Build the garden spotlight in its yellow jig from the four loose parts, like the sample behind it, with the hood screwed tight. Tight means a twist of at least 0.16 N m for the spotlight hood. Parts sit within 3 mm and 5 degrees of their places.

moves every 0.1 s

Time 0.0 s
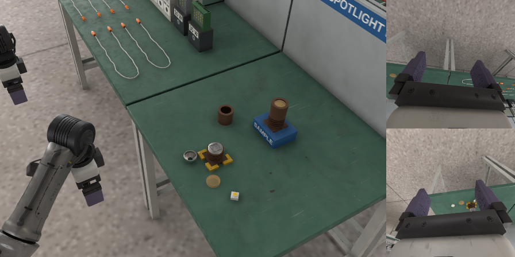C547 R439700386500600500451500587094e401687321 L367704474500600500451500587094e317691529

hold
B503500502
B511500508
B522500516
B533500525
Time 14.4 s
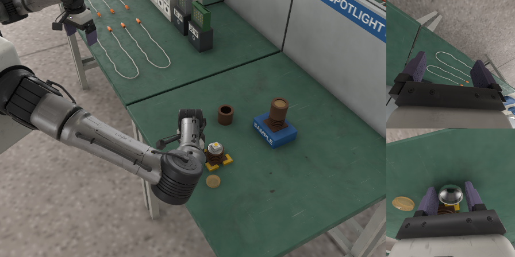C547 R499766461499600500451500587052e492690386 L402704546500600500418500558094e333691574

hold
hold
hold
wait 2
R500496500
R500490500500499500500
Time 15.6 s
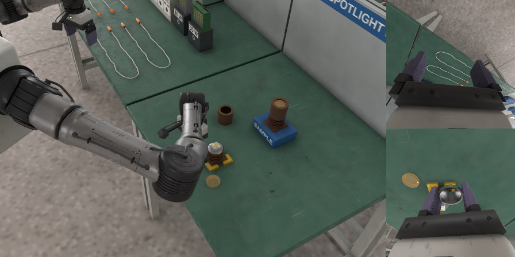C547 R501747461500600500436500577045e493682383 L402704546500600500418500558094e333691574

R518468502500486500500
R525483503500488500500
R528497503500490500500
R530506503500491500500
R529508503500492500500
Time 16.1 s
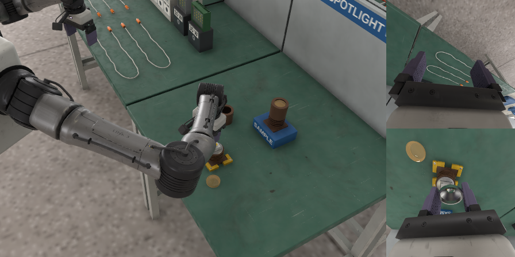C547 R513742463499600500423500564045e494681385 L402704546500600500418500558094e333691574

R522507503500494499500
R514504501500497499500
R506502500
R502501500
hold
hold
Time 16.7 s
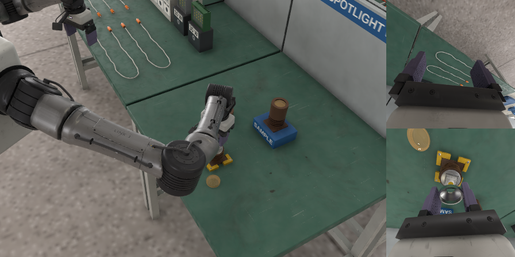C547 R520744464500600500419500559045e494684387 L402704546500600500418500558094e333691574

R500505500
R500510500
R500512500
R500510500
R500507500
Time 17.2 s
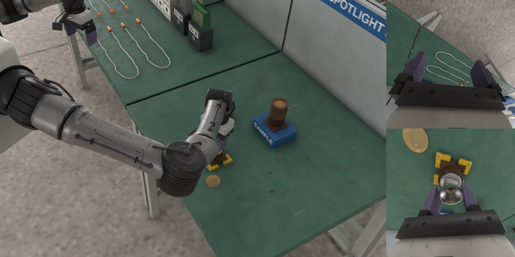C547 R520748463500600500419500559045e494685388 L402704546500600500418500558094e333691574

R500506500
hold
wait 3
R500501500500500500514
R500501500500500500512
hold
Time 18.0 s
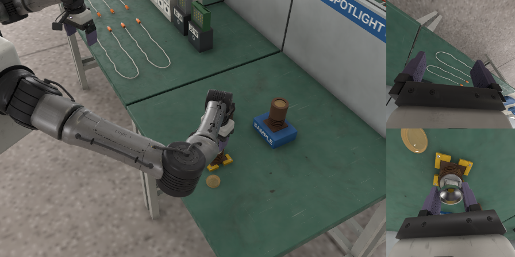C547 R520749464500600500419500559045e494686388 L402704546500600500418500558094e333691574

hold
hold
hold
R500499500
R500495500
R500488500500499500504
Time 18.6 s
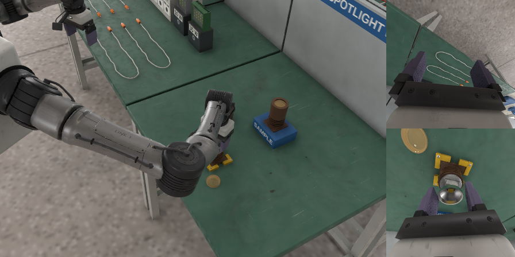C547 R520749463500600500419500559057e494686388 L402704546500600500418500558094e333691574

R500478499500496500500
R500471496500493500500
R499473490500489500500
R498482482500487500500
R497497473500486500500
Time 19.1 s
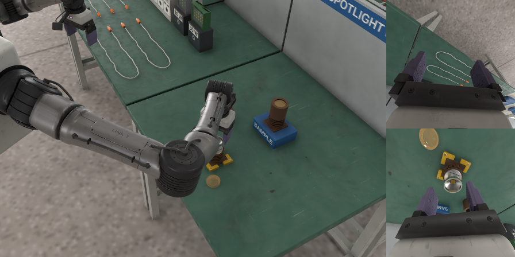C547 R520737460500600500412500547061e494679383 L402703546500600500418500558094e333691574

R497511466500486500500
R496523461500485500500
R496529460500485500500
R497531467500487500500
R498529477500489500500
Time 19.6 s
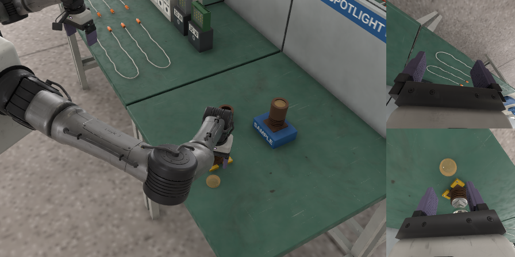C547 R518748441500600500403500522061e489669372 L402704546500600500418500558094e333691574

R499523488500492500500
R500515495500495500500
R500507500
hold
hold
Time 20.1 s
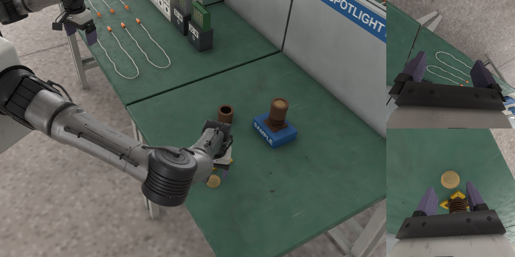C547 R518755438500600500401500514061e489670372 L402704546500600500418500558094e333691574

R500500500
hold
R500503500
R500507500
R500514500
R500519500
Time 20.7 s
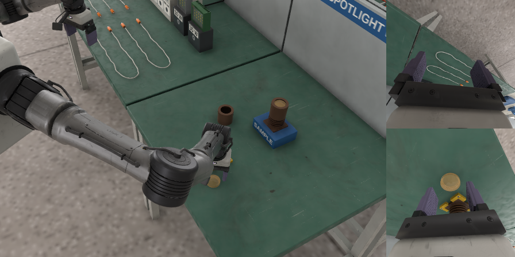C547 R518760438500600500401500514061e490672373 L402704546500600500418500558094e333691574

R500520500
R500517500
R501512500
R500508500
R500505500
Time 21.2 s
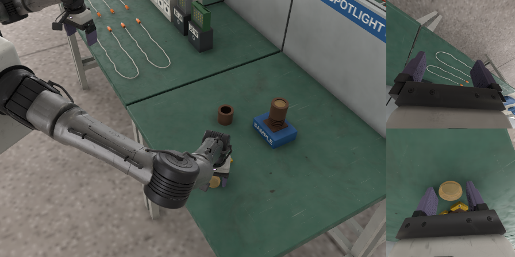C547 R518766438500600500401500514061e490676375 L402704546500600500418500558094e333691574

hold
hold
R500500499500500500477
hold
hold
hold
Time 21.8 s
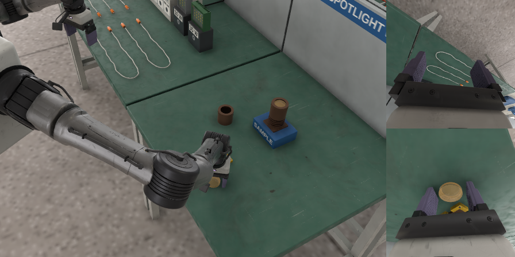C547 R518767437500600500401500514057e490677375 L402704546500600500418500558094e333691574

hold
hold
hold
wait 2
R500499501500500500504
hold
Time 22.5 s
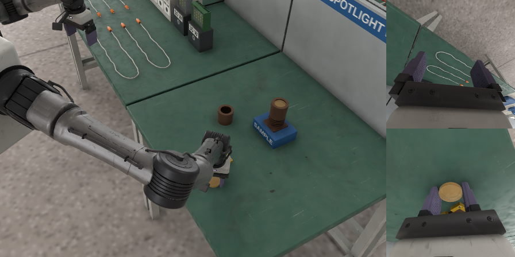C547 R518767438500600500401500514045e490677375 L402704546500600500418500558094e333691574

R500500500
hold
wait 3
R500495500
R500489500
R500479501
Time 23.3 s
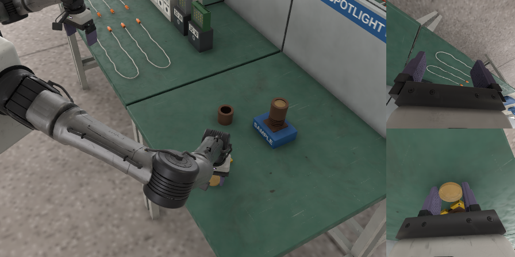C547 R518764438500600500401500514045e490675374 L402704546500600500418500558094e333691574

R500469502
R501459505
R501453510
R502455517
R503461525
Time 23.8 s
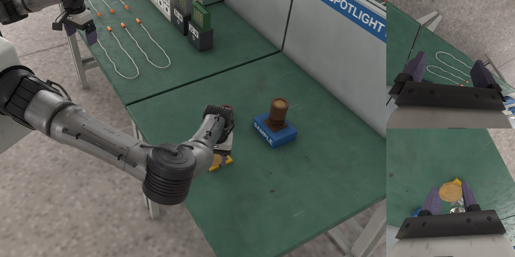C547 R518742443500600500401500514045e489668371 L402704546500600500418500558094e333691574

R503474535
R503487541
R503498541e512527531
R503503535
R503506523
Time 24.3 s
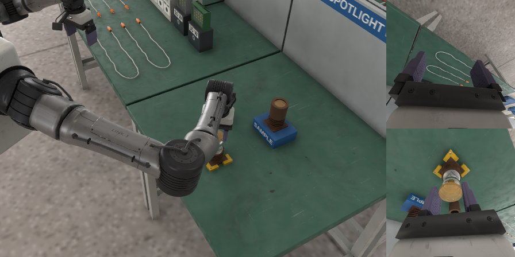C547 R520738462500600500401500514045e494679384 L402703546500600500418500558094e333691574

R501508511
R500506503
hold
hold
hold
R500505500
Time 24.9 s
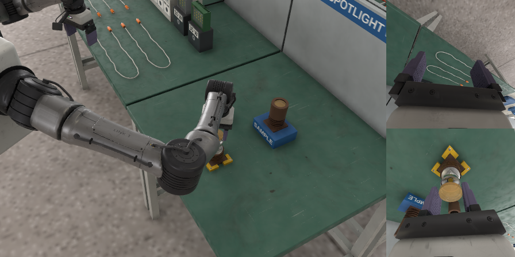C547 R520740464500600500401500514045e495682387 L402704546500600500418500558094e333691574

R500510500
R500512500
R500511500
R500509500
R500506500
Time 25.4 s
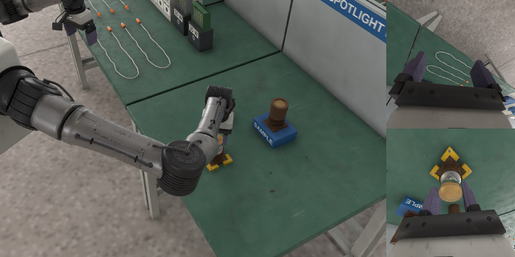C547 R520745464500600500401500514045e495684387 L402704546500600500418500558094e333691574

hold
hold
R500501500500500500514
R500501499500500500512
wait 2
R500500500
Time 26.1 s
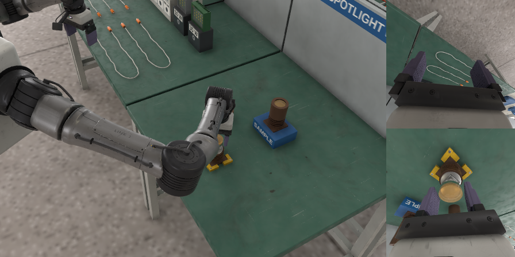C547 R520746463500600500401500514053e494684387 L402704546500600500418500558094e333691574

hold
hold
R500495500
R500489501500499500516
R501480503500495500500
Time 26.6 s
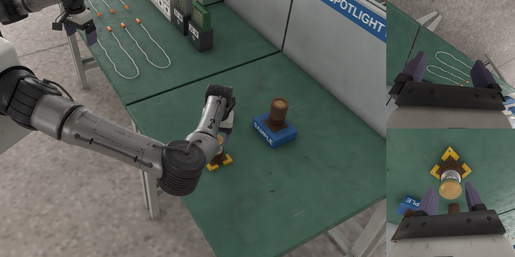C547 R520743464500600500401500513057e495683387 L402704546500600500418500558094e333691574

R502475506500490500500
R504477514500486500500
R506484524500482500500
R508494534500481500500
R509503540500481500500
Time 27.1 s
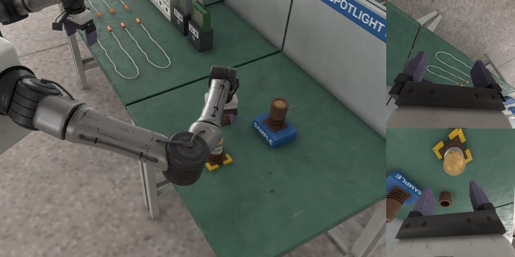C547 R523734475500600500401500484073e497685395 L402704546500600500418500558094e333691574

R510512545500481500500
R512517548500481500500
R512519550500481500500
R512519549500482499500
R510518544500484499500
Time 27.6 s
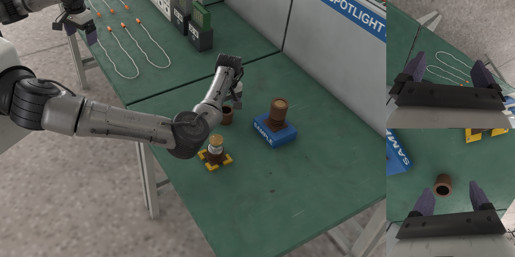C547 R529743500499600500412499452073e497694423 L402704546500600500418500558094e333691574

R509515536500486499500
R507511525500490499500
R504507515500495499500
R502504506500498499500
hold
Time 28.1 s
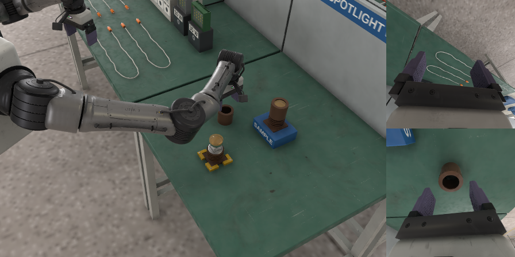C547 R531747510500600499420500441073e495696437 L402704546500600500418500558094e333691574

hold
R500504500
R500509500
R500517499
R500523499501500501500
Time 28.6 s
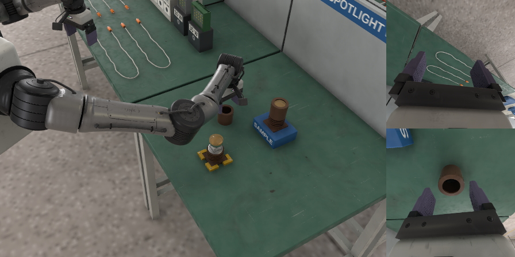C547 R532752510500600500419500441073e494698438 L402704546500600500418500558094e333691574

R499526499
R499525500
R500519500
R501513500
R501506501500500499500
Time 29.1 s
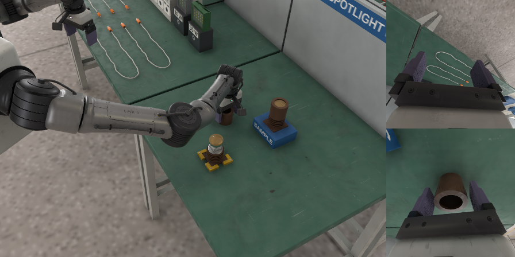C547 R531762510499600500419500441073e492702440 L402704546500600500418500558094e333691574

R500502500
hold
R500500499500500500475
R500500500
hold
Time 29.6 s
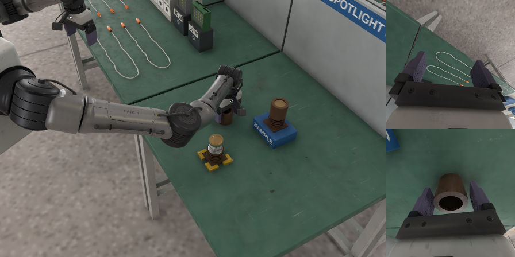C547 R531763510500600500419500441072e492702439 L402704546500600500418500558094e333691574

hold
hold
hold
hold
hold
R500495500e503494499
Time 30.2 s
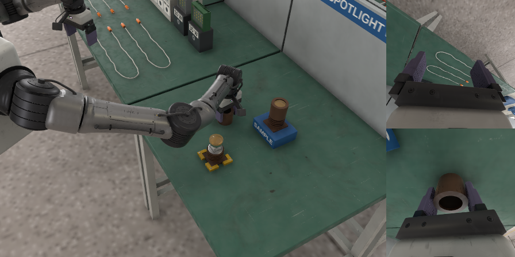C547 R531763510500600500419500441057e492702439 L402704546500600500418500558094e333691574

R500490500500499500500
R500480497500496500500
R499472493500492500500
R497464484500489500500
R494461476500487501500
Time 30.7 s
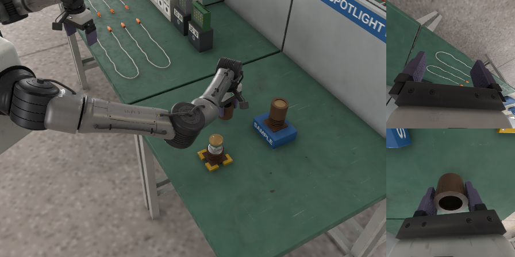C547 R531751507500600500426501433057e495697433 L402704546500600500418500558094e333691574

R492463467500486501500
R491467462500486500500
R490471458500486500500
R490473456499487501500
R489476455499487501500
